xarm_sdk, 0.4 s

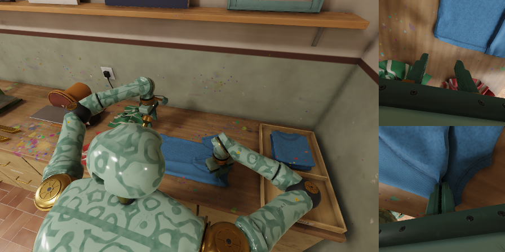R 433 -181 32, 1 0 -100, 64 -77 0, 3. L 589 205 126, -1 -1 -100, -100 0 1, 50. Base. Camera -14 -197 738, 69 23 -68, 30 -95 -1
right.set_servo_cartesian([433.2, -181.4, 32.0, 179.9, -0.3, 39.8])
right.set_gripper_position(22)
left.set_servo_cartesian([588.9, 204.9, 125.9, 179.5, -0.6, -89.8])
left.set_gripper_position(389)
base.move(0.0, 0.0, 0.0)

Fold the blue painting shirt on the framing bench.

right.set_servo_cartesian([413.3, -182.1, 33.7, 180.2, 0.1, 39.8])
right.set_gripper_position(0)
left.set_servo_cartesian([588.8, 204.8, 125.9, 179.5, -0.6, -89.8])
base.move(0.0, 0.1, 0.0)
